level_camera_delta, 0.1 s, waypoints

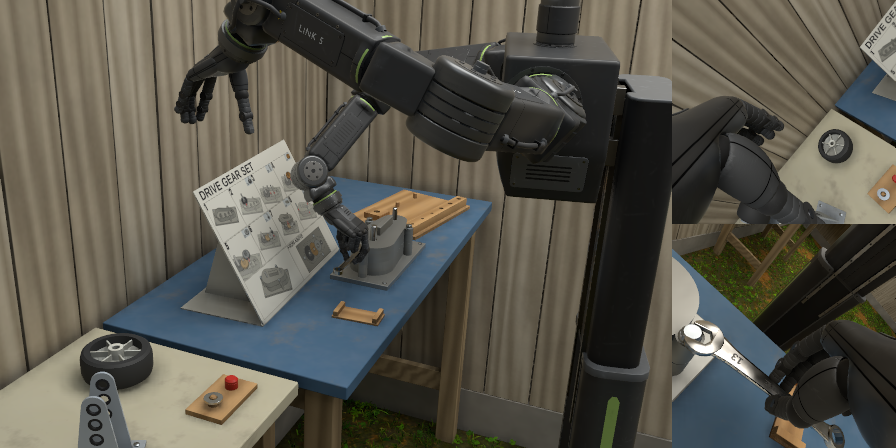R 51 688 1556, 0 100 -1, 93 0 -38, 8, tips 11 28 104, 19 50 105, 5 49 106, -9 36 47, -18 35 42. L -152 279 1089, 0 100 0, 80 0 -60, 81, tips 13 10 103, 18 -89 104, 3 -90 105, -11 -90 102, -24 -88 86. Base. Camera 782, 1 37 93, 100 -2 0

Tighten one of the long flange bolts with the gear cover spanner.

R500501507500499500492t501516494i500492498m500491496r501499501l500500500 L501500501500500500500 B500499500
